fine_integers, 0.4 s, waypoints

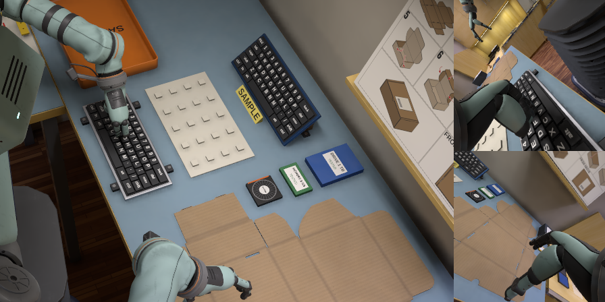R 447 -259 202, -1 0 -100, 100 0 -1, 81, tips 13 -10 103, 18 89 104, 3 90 105. L 365 255 34, 0 0 -100, -18 98 0, 0, tips 18 -37 68, 14 -40 105, 5 -37 63. Base. Camera 237 -795 1393, 21 56 -80, 96 -26 7
44677,-25885,20196,-22189,-22184,60,8060,1259,-1033,10330,1784,8897,10428,338,8962,10529,36474,25499,3407,-2804,31250,-61,0,1758,-3720,6770,1443,-4017,10461,490,-3653,6289,0,0,0

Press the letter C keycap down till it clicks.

44380,-26220,20196,-22200,-22210,10,8060,1258,-1031,10331,1785,8896,10429,337,8961,10529,35925,27304,1207,-3018,31295,-86,0,1801,-3711,6849,1457,-3948,10428,479,-3594,6287,62,39,-9
